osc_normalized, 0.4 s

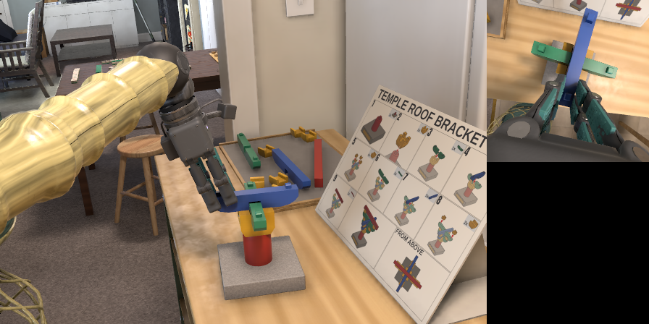R 567 -344 167, 30 -5 -95, -18 -98 0, 19. Camera 401 -1163 560, 23 90 -38, 96 -28 -7

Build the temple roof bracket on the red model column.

[0.004, 0.000, -0.058, 0.000, 0.000, 0.000, 0.79]
